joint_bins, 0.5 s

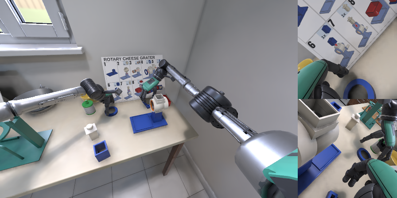R joints 81 23 -46 34 89 -98 -93, 623 -219 70, 0 1 -100, -18 98 1, 42, tips 15 18 125, 24 75 125, 6 75 126, -10 40 66, -21 40 59. L joints 96 22 -99 76 -119 53 -130, 646 17 44, -1 1 -100, -96 27 1, 96, tips 15 9 124, 24 -101 126, 7 -103 126, -10 -40 66, -21 -40 59. Torso joints 210. Base. Camera 159 -31 470, 72 -30 -62, -33 -94 6

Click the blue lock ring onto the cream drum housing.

127 127 127 126 127 129 122 110 128 128 128 128 128 128 128 128 128 128 128 128 128 128 128 128 128 128 128 128 128 128 255 128 128 128 128 128 128 128 128 128 128 128 128 128 128 128 128 128 128 128
